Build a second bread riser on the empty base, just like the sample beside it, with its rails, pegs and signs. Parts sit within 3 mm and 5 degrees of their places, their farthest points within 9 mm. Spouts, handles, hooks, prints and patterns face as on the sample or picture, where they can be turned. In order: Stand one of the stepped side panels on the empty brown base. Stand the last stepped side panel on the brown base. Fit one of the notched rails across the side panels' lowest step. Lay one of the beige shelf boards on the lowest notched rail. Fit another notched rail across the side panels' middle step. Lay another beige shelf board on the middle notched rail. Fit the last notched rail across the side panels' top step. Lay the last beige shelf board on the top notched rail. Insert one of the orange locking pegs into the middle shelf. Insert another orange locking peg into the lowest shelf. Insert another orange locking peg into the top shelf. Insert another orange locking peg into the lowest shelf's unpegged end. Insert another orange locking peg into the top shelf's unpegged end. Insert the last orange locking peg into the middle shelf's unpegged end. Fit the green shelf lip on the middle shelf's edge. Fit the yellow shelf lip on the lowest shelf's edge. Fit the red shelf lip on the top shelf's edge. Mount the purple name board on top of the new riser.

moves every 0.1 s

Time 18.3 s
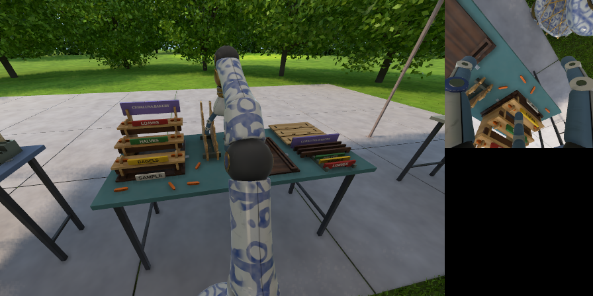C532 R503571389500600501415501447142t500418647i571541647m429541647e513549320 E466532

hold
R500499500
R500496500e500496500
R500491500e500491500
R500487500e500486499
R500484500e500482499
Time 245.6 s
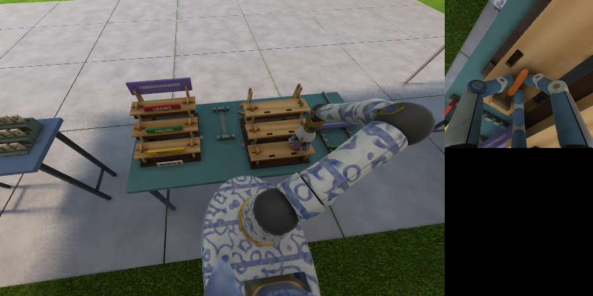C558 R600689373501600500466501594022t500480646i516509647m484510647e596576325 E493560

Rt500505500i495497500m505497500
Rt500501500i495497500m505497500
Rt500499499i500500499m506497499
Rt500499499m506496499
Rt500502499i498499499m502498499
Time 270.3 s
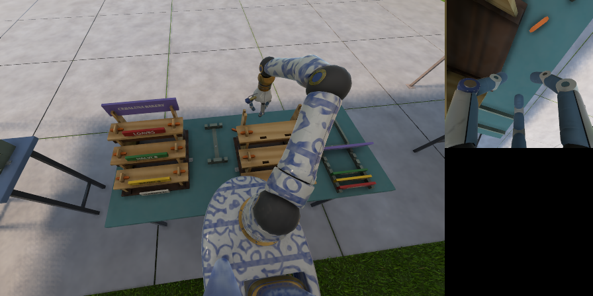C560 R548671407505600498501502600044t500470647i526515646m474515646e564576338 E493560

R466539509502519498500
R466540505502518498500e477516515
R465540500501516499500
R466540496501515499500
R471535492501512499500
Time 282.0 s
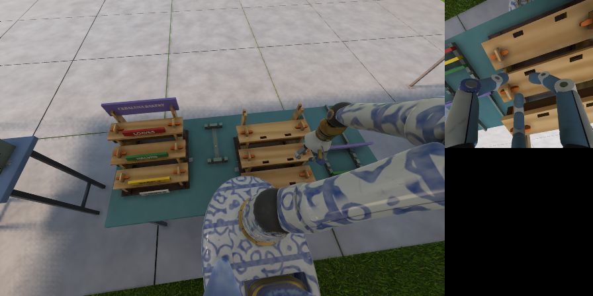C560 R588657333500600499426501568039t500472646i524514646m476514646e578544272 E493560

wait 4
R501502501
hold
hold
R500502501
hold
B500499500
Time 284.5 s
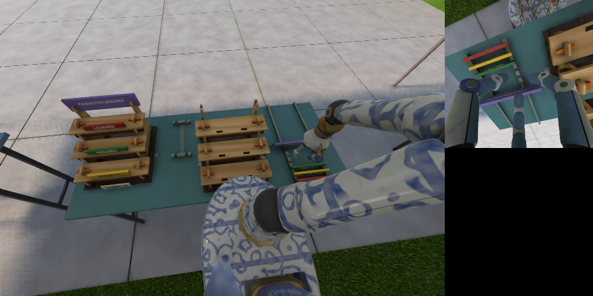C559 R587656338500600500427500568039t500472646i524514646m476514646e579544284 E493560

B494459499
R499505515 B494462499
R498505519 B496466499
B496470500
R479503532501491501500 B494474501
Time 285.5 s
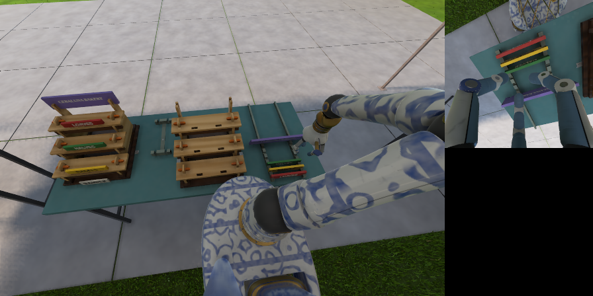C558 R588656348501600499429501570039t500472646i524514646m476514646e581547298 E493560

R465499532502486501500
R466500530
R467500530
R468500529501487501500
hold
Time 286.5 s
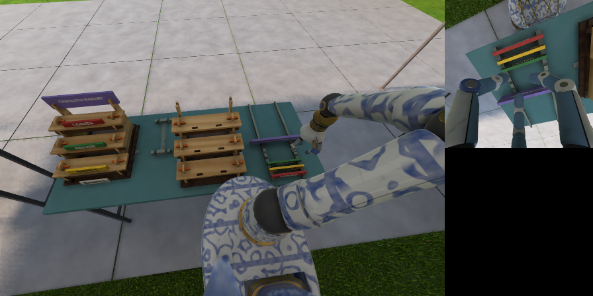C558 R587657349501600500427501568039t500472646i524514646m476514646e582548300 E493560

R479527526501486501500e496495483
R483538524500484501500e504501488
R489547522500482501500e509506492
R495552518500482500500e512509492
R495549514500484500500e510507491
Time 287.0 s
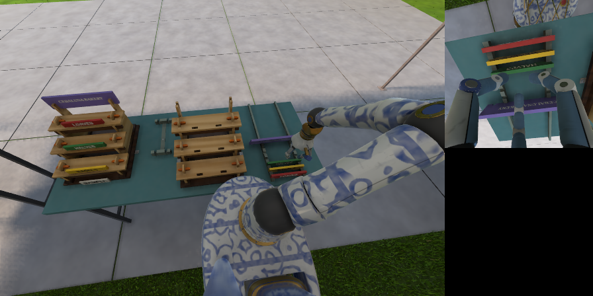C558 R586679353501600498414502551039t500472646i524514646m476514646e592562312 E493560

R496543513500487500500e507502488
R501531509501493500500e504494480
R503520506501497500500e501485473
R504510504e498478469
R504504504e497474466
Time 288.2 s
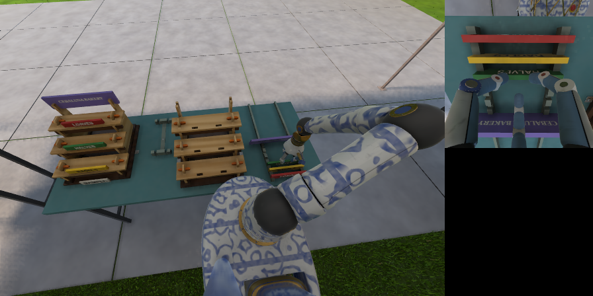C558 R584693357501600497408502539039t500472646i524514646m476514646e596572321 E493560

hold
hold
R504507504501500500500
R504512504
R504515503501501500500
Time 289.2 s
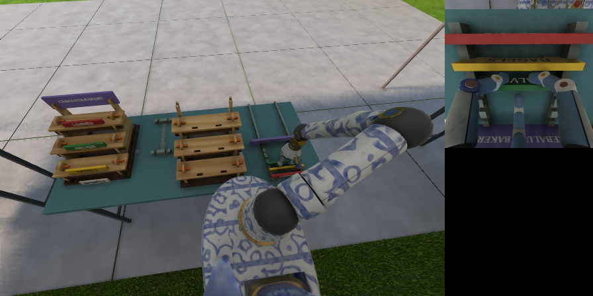C558 R584703357501600498408502540039t500472646i524514646m476514646e598579325 E493560

R504505504
R504503504
hold
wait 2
Rt500507500i494497500m509495500
Rm508495501
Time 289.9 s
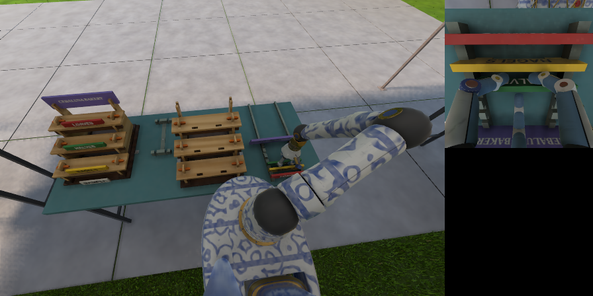C558 R584703357501600498408502540036t500474646i523513646m478513646e598579325 E493560

Rm508495501
Rm509495500
Rm510494498
Rm510494498
Ri499500501m511493497
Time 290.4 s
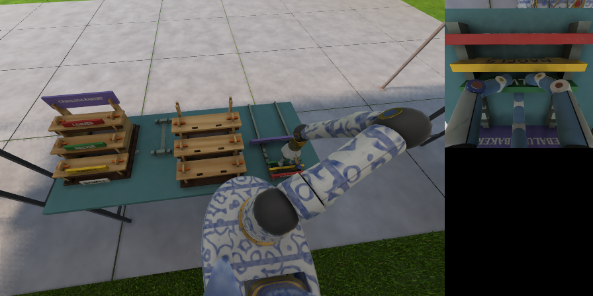C558 R584703357501600498408502540022t500478647i519510646m488507648e598579325 E493560

Rt500501500i498500501m512493496
Rt500503500i497501500m513493494
Rt500504499i495502499
Rt500506498i494503498
Ri493503497
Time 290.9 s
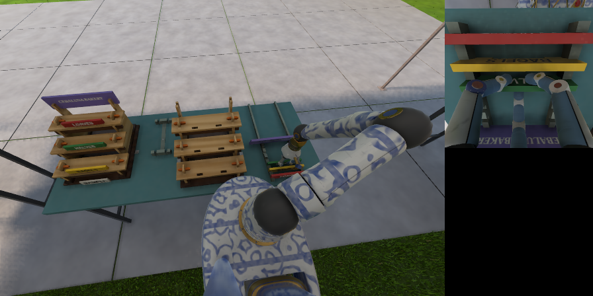C558 R584703357501600498408502540021t500478647i519510647m489506649e598579325 E493560

R504501504
R504498504
R503492503
R499483503
R493476503
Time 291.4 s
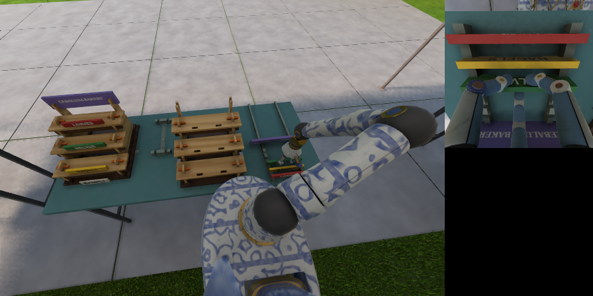C558 R583699357501600498408502540020t500479647i518511646m489507649e597576323 E493560

R483472503
R472469503
R464470503500499501500e476447460
R459472503e474449460
R457474504500500502500
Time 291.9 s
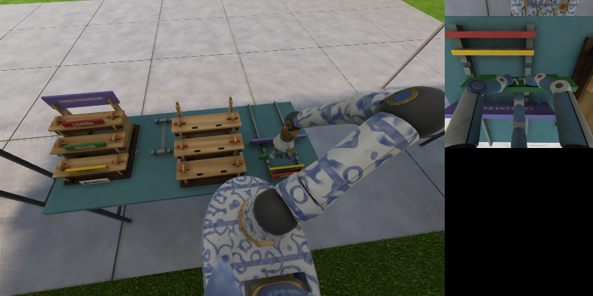C558 R566682356502600499408502539020t500479647i518511646m489507649e587562323 E493560

R452475505501499502500
R446477506501498502500
R441479506500496503500e466457466
R437480507500495503500e467461467
R436482507
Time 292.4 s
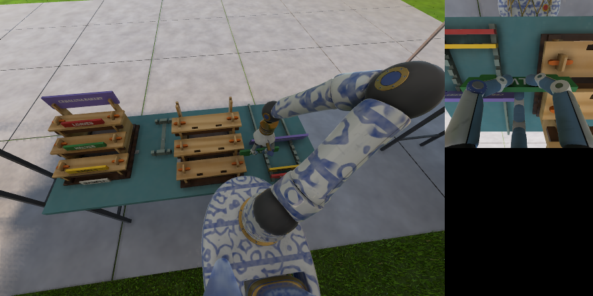C558 R541669356501600499408501540020t500479647i518511646m489507649e573552326 E493560

R437485506500497503500
R437487507
R440489508499498503500
R442491510499499502500
R444491511499500502500e474475476
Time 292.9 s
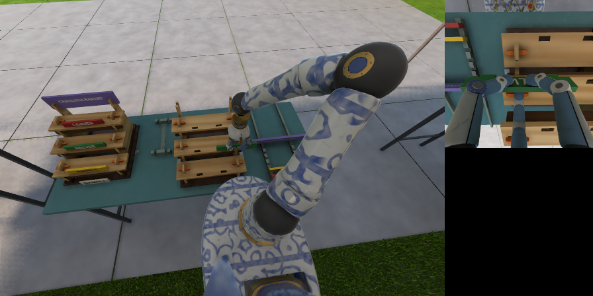C558 R513661357500600499408501540020t500479647i518511646m489507649e559550334 E493560

R443491512500500503500e476476478
R444494512500499503500e474477479
R448499512e475479481
R461506512e482480481
R470510510
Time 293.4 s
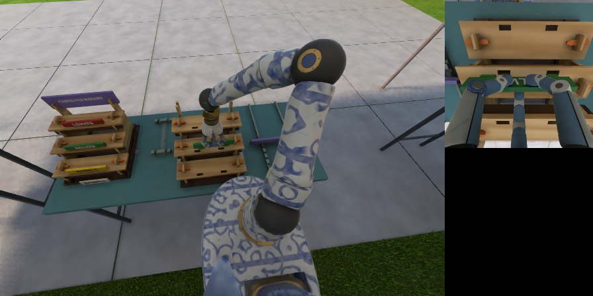C558 R487662361500600498408501539020t500479647i518511646m489507649e544556346 E493560

R482510507
R489507505501500502500
R493502504
hold
hold
hold
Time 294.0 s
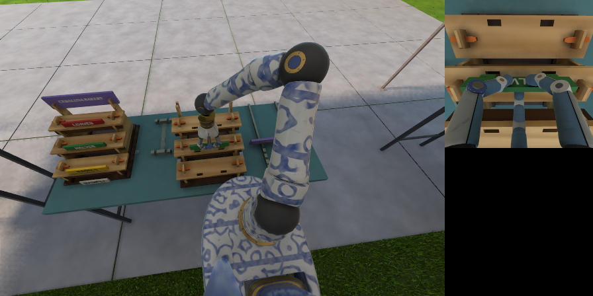C558 R484666362500600499408500539020t500479647i518511646m489507649e540559349 E493560

hold
hold
R492496504
R491496504
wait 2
R494499504499501501500
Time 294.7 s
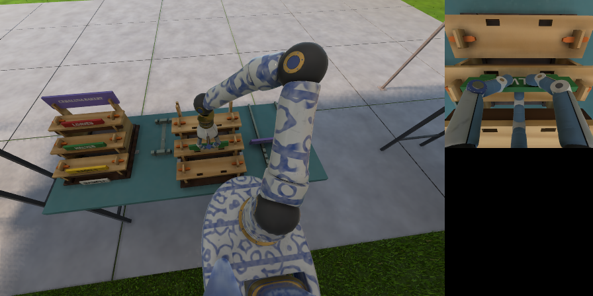C558 R483666362500600499408500539020t500479647i518511646m489507649e540559349 E493560

R493501504499502500500
R493503504500501500500
R494503503
R495503503
R495502502
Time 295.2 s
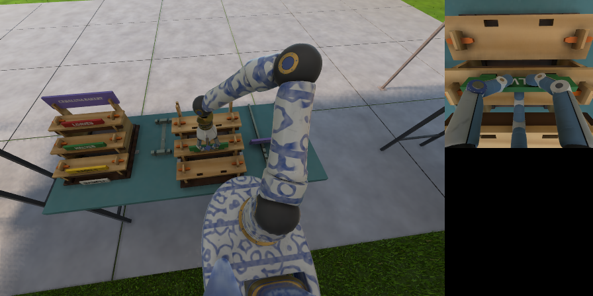C558 R483669361501600499408502540020t500479647i518511646m489507649e538560351 E493560

R495502502
R495503501
R495503502
R495503503
R495503503
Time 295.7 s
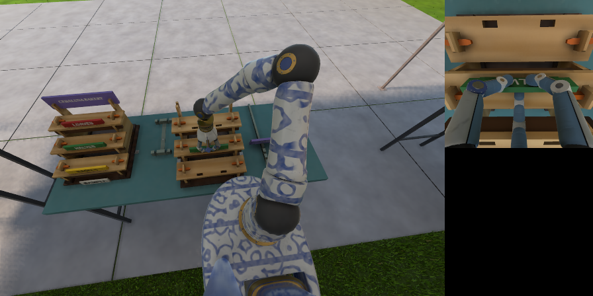C558 R483671361501600499408501540020t500480647i518511646m489507649e537561351 E493560

hold
hold
hold
R495499504t500499500i500499500m507496497
R495497504t500500501i499500500m501500500
R495492504t500499500i501501500m499500500
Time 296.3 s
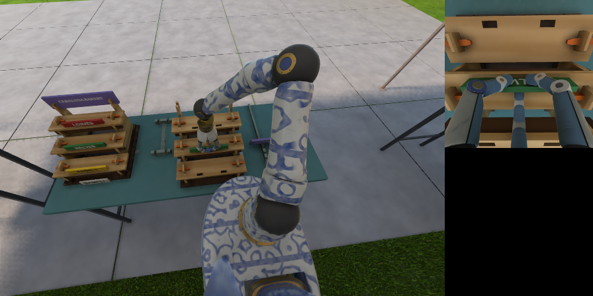C558 R483671360501600499408501540021t500479647i519511646m488508649e537561351 E493560

R496485504t500499500i501502500m499501500
R502477504t500498499i502502500m499501499
R510472503500500502500t500497500i502502500m498501499
R524475501500500503500t500492500i507504500m491505498e530451438
R538483500t500494500i506503500m488506498e535454432
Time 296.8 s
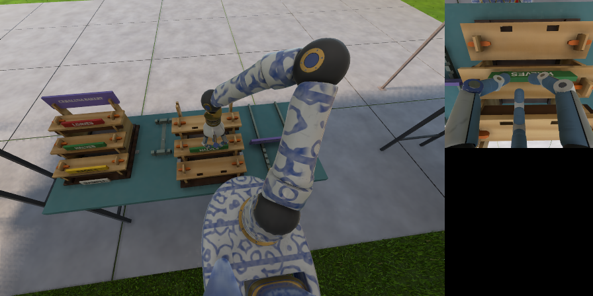C558 R493660360500600499408500540034t500473647i524514646m483511648e545554344 E493560

R550494501500501501500t500498500i503501500m491505498e533457430
R550502500499500501500i500499500m495502499e528461431
R545507500499499502500i498499500e523466435
R546511502500499501500e521469437
R542514503501498501500e518472440
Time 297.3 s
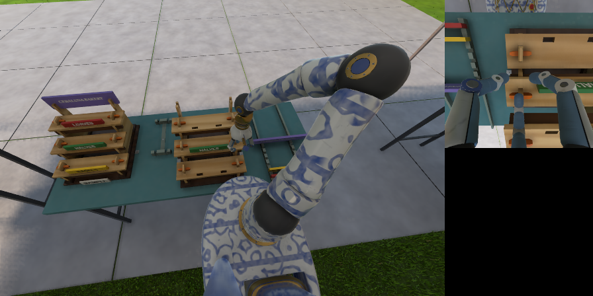C558 R519663357500600499408501539040t500473647i524514646m476514647e562550332 E493560

R539516504501497502500
R542519505501498501500
R544520505501499501500
R544520504501499501500
R548522501501500501500
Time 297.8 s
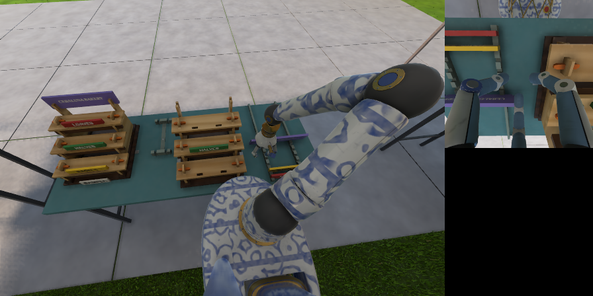C558 R546674355500600498408501539039t500473647i524514646m476514647e576555326 E493560

R549523499e516483448
R549523497e516485448
R549523495501500499500e514486449
R549523494e514487450
R546522495e513488452
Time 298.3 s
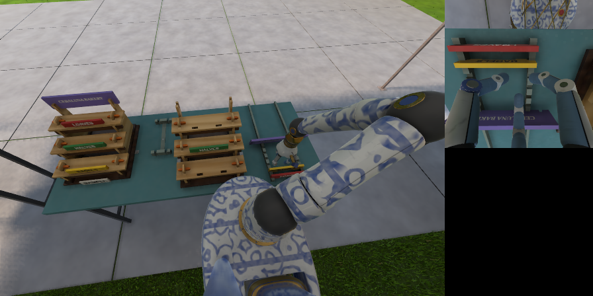C558 R574688350500600498408501539039t500473647i524514646m476514647e590563320 E493560

R540520496e509487455
R529515498e504484458
R520509500e500480460
R511505501500500499500e497477463
R506503503
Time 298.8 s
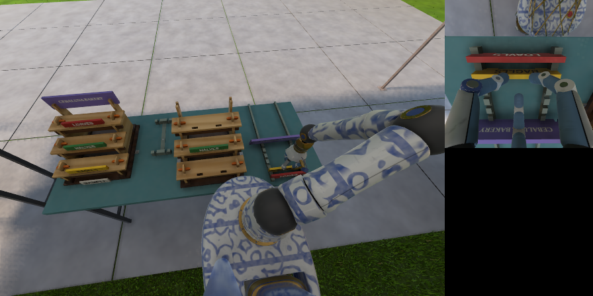C558 R584692347500600498408501539039t500473647i524514646m476514647e596568316 E493560

hold
hold
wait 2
R504502503
R506503503
R507504504
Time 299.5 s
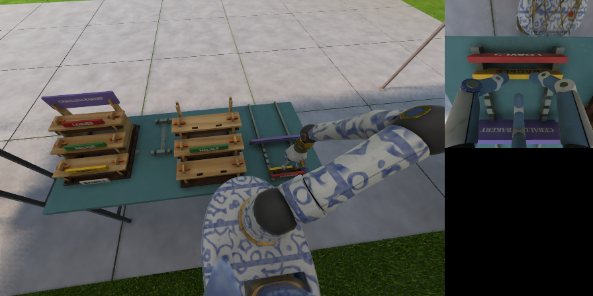C558 R585693348501600498408502539039t500473647i524514646m476514647e596568316 E493560

hold
R504502503
hold
hold
R503507503
R503512502
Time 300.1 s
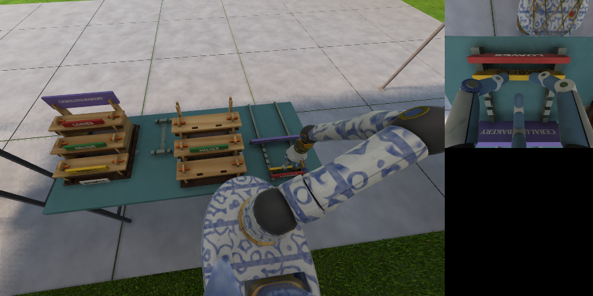C558 R586694348501600498408502539039t500473647i524514646m476514647e596569316 E493560

R503515503
R504516503
R504516504
R505515503
R505512503
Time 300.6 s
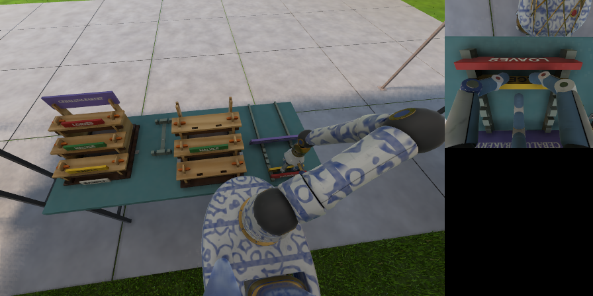C558 R586702347500600498408501539039t500473647i524514646m476514647e598575320 E493560

R504508503
R504504504501500499500
hold
hold
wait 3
R506502503
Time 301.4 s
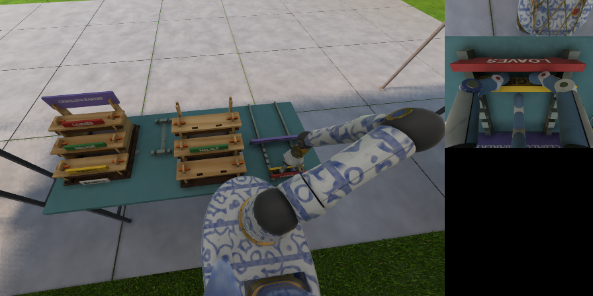C558 R585703347501600498408501539039t500473647i524514646m476514647e598576321 E493560

hold
hold
hold
Rt500506500i494496501m508495502
hold
Ri495497500m508495501
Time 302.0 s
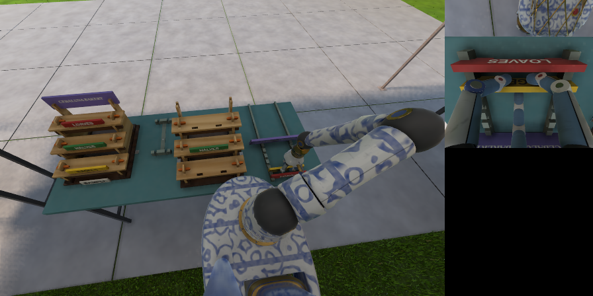C558 R586703347501600498408501539028t500478647i519511647m482510649e598576321 E493560

Rm512494498
Rm512493497
hold
Rt500501499m514492494
Rt500502499i498501499
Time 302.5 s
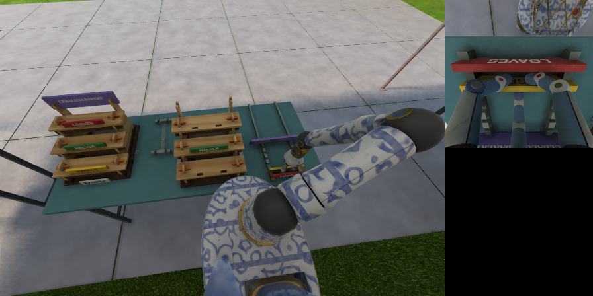C558 R586703347501600498408501539022t500478647i519510647m489506648e598576321 E493560

Rt500504498i497502498
Rt500505498i496502498
Rt500506498i495503498
Rt500507498i494503499m513493493
R505500503
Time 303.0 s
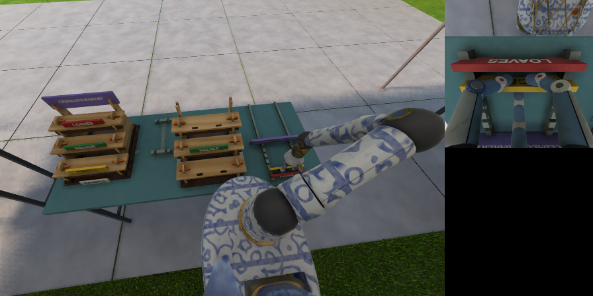C558 R586703347501600498408501539021t500479646i519511646m489506649e598576321 E493560

R504497503
R503492503
R499483504e491461459
R493475505e487455457
R482472508t500498500i499498500
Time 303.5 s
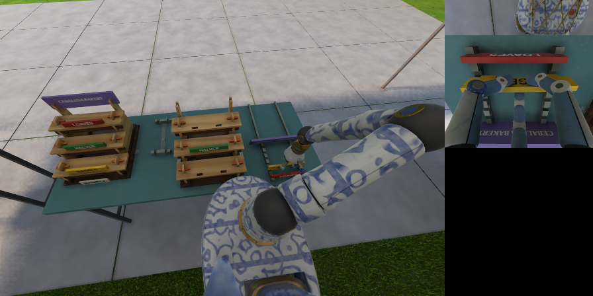C558 R582693348501600499408502539021t500480646i519512647m489507649e596570318 E493560

R471470511t500497501i499497500
R463471512i497497500
R458474512500500501500i494500499
R455477513500500502500t500503499i491504498
R451477514501499502500t500505498i488507497e468458466
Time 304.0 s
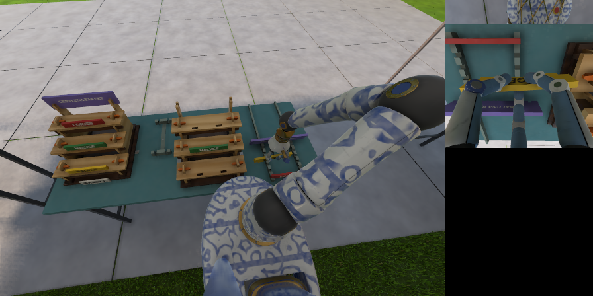C558 R559678353501600499408502540021t500477647i520508647m490505648e582557322 E493560

R447479513501498502500e467459467
R442481511
R438484509501496503500
R436487507
R434490503500496503500e463466473
